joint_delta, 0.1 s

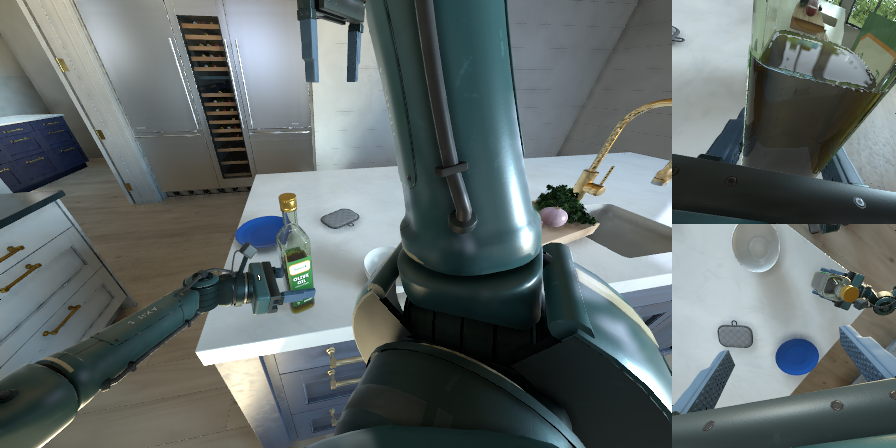R joints 159 -1 121 62 19 106 129, 353 -457 479, 0 0 -100, 0 100 0, 110. L joints 79 -24 -115 41 3 51 -103, 354 -334 70, -48 -82 -30, -87 50 0, 62. Torso joints 437. Camera 81 -74 472, 48 -69 -54, -82 -57 0

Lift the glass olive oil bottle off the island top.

R480479488513530494501500 L535520513550507467520490
